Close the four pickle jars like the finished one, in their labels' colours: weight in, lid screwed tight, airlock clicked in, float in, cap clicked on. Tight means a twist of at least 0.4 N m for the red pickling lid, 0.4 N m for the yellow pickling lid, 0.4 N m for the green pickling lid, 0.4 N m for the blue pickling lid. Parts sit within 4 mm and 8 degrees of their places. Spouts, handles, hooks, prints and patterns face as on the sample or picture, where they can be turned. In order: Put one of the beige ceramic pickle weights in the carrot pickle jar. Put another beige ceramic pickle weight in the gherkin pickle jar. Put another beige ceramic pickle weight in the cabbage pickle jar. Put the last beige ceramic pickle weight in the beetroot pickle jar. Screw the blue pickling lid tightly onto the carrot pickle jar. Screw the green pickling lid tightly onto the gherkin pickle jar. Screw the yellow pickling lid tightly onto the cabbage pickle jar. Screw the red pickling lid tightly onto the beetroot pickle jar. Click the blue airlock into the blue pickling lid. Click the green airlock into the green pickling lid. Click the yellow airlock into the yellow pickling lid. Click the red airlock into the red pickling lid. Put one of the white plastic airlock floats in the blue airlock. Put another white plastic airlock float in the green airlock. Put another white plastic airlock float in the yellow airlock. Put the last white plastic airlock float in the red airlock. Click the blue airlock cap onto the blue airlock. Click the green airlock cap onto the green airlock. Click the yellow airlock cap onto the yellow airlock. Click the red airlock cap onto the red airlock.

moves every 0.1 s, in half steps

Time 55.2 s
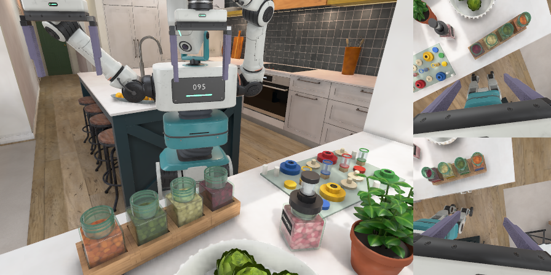C522 R417525418500600500402500479128e386493477 L501531430500600500402500479128e548482485

L559534503500482500460e566496507
L582544505500476500460e592504505
L592550505500474500500e599512507
L594552504500470500460e599520507
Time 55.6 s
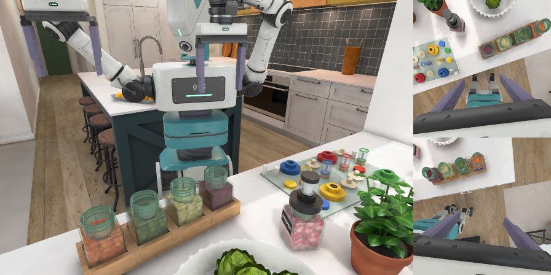C522 R417525418500600500402500479128e386493477 L518540430500600500407500463093e566483487

L594552504500468500460e590522512
L597554506502466499461e586528513
L597554506502464499500e581530516
L596552504500462500500e581536516
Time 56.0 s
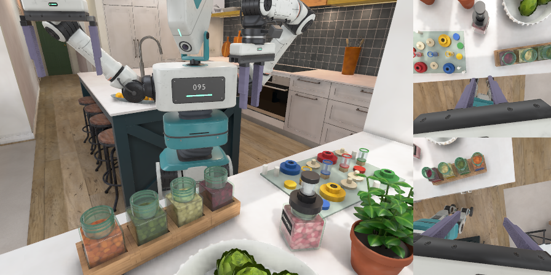C522 R417525418500600500402500479128e386493477 L539552431500600500420500440036e586489489

L594552504500462500500e575540519
L595554506502462499500e571546519
L595554506501460498500e566548522
L596552504499460498500e564552523
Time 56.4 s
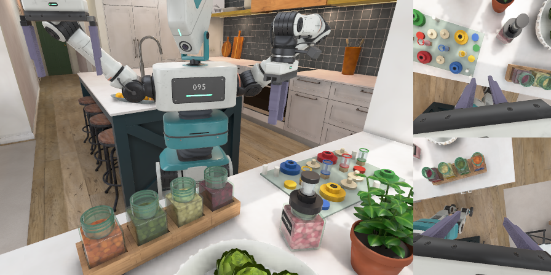C522 R417525418500600500402500479128e386493477 L560564432500600500442500419036e603499494

L596552504499460498500e560554525
L595554506500460500500e556560525
L595554506502462499500e548558527
L596552504501464498500e544560526
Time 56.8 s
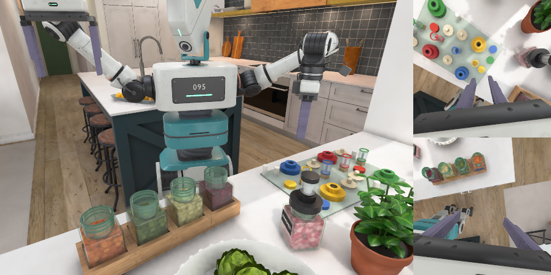C522 R417525418500600500402500479128e386493477 L581576433499600500469500405036e616512500

L596552504499464498500
L594554504500466500500
L595554506500468500500e527554526
L596552504499472498500
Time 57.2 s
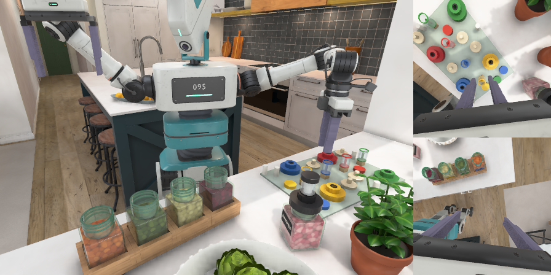C522 R417525418500600500402500479128e386493477 L603588434499600500495500400036e623525506

L596552504499476498500
L592552505499480498500e515540517
L588550506499486498500
L573540503499492498500
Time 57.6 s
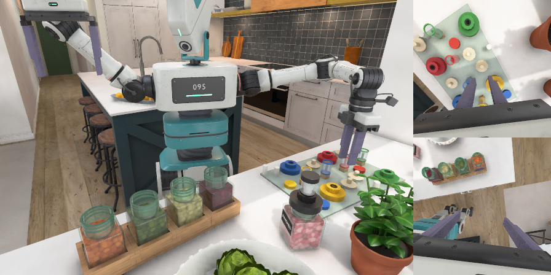C522 R417525418500600500402500479128e386493477 L621598434499600500509500400036e627534509

L552528501
L525514500
L506504500
hold
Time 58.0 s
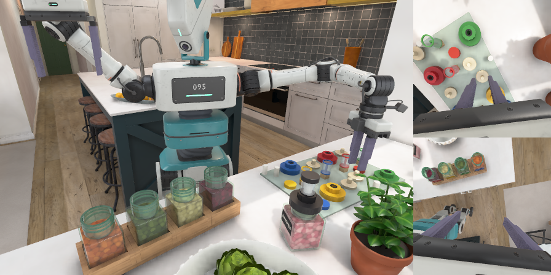C522 R417525418500600500402500479128e386493477 L630603435500600500511500401036e627535510

hold
hold
hold
L493518498
L487538497
